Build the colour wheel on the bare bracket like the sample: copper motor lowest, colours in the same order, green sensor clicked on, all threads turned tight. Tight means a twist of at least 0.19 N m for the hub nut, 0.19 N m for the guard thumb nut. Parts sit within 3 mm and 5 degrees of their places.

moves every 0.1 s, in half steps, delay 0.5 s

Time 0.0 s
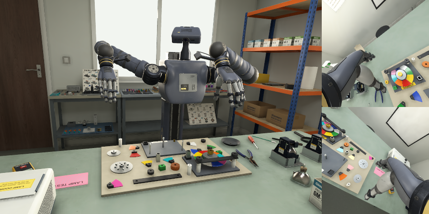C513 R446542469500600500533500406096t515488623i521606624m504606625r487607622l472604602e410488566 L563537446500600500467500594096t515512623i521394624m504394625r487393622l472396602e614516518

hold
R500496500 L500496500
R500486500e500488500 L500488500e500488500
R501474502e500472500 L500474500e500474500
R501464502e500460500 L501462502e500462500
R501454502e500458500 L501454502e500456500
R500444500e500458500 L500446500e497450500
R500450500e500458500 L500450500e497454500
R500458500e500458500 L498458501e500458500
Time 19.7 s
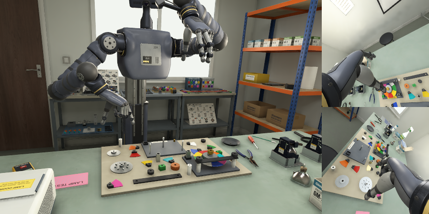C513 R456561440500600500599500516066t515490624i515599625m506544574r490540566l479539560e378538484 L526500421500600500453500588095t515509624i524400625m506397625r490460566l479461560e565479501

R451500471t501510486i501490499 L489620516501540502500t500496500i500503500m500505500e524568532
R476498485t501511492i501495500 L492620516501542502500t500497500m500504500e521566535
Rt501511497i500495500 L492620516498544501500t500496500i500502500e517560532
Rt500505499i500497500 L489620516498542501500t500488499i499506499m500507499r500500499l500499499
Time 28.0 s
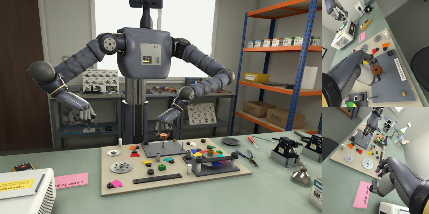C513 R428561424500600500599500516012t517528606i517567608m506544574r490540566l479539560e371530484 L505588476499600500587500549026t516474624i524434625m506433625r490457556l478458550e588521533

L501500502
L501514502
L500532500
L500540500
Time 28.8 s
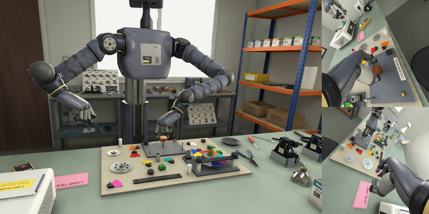C513 R428561424500600500599500516012t517528606i517567608m506544574r490540566l479539560e371530484 L505591476499600500587501549026t516474624i524434625m506433625r490457556l478458550e587523534

Lt500501500i500499500m500499500
L501500502t500502500i500498500m500498500
Lt500503500i500497500m500497500
Lt500504500i500496500m500496500
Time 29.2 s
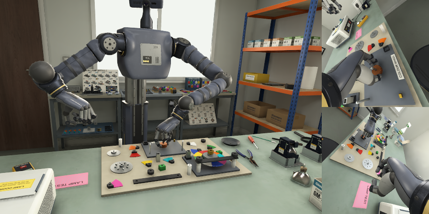C513 R428561424500600500599500516012t517528606i517567608m506544574r490540566l479539560e371530484 L505599476499600500587500549026t516474624i524434625m506433625r490457556l478458550e585526534

Lt500507500i500491500m500491500r500502504l500502504
Lm500493500l500501503
Li499494500r500502507l501502506
Ll501501503
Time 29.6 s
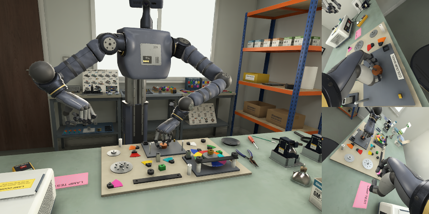C513 R428561424500600500599500516012t517528606i517567608m506544574r490540566l479539560e371530484 L505599476499600500587500549030t516477624i524432625m506431625r490457556l478458550e585527534

Lr500500504l500500502
Lr500500502l500500502
Lr500500502
Lr500500502
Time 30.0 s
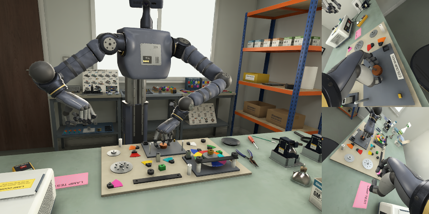C513 R428561424500600500599500516012t517528606i517567608m506544574r490540566l479539560e371530484 L505599476499600500587500549045t515483624i524423625m506423625r490459559l478460553e585527534

Ll500500502
Lr500500501
hold
R503502500500498500500 L500496500l501500501
R515514504500494500500 L500478500
R529530506500490500500 L500454500500498500500
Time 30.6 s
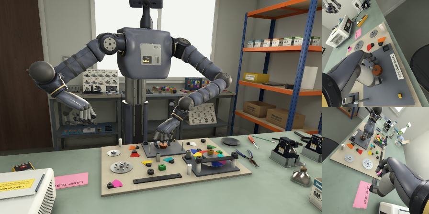C513 R428561424500600500599500516012t517528606i517567608m506544574r490540566l479539560e371530484 L505599476499600500587500549047t515484624i523422625m506422625r490459566l478461559e585527534

R548548507500480500500 L500426500500496500500
R564562510500470500500 L502404499500494500500
R574572512499462498500e559538472 L506390501500492500500e526450495
R577576513499458498500e570540470 L516390508500490500500e531444502
R580578513500456500500 L543404521500488500500
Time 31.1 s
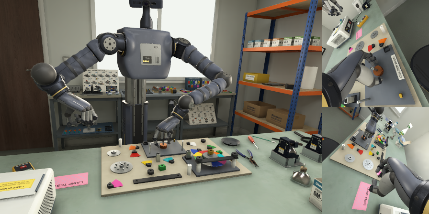C513 R430563424500600500598500519012t517527606i517567608m506544574r490540566l479539560e371531484 L505596476499600500587501549047t515484624i523422625m506422625r490459566l479461560e586526534

R580576513500460500500 L571424532502484499500
R572572514499466498500 L593456541502484499500
R561564512499472498500 L605484547501486502500
R543550508500478500500 L607496547501488502500
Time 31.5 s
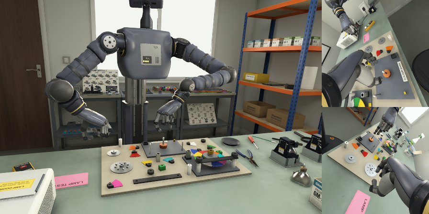C513 R444578427500600501591500542012t517527606i517567608m506544574r490540566l479539560e380537479 L506574476499600500584501554047t515484624i523422625m506422625r490459566l479461560e591518534

R524536505500482500500 L607500547502488499500
R508520501 L607500547502488499500
L607500547502488499500
L607500547500490500500
